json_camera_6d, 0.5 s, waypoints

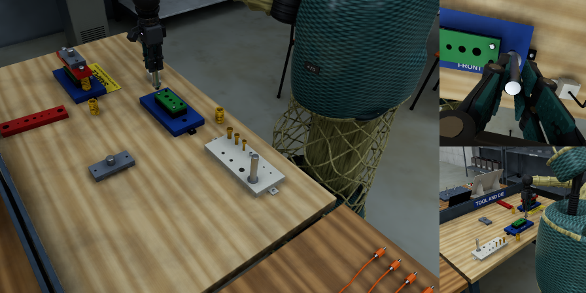R -224 -281 1291, -1 75 66, -51 -57 64, 17. Base. Camera 1632, 1 -74 -67
{"arm": {"position": [-0.224, -0.281, 1.291], "rotation": [-0.859, 0.333, -0.389, -0.512, -0.575, 0.638], "gripper": 0.017}, "base": [0.000, 0.000, 0.000]}

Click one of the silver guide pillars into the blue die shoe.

{"arm": {"position": [-0.225, -0.264, 1.307], "rotation": [-0.859, 0.334, -0.389, -0.512, -0.577, 0.636], "gripper": 0.000}, "base": [0.000, 0.000, 0.000]}
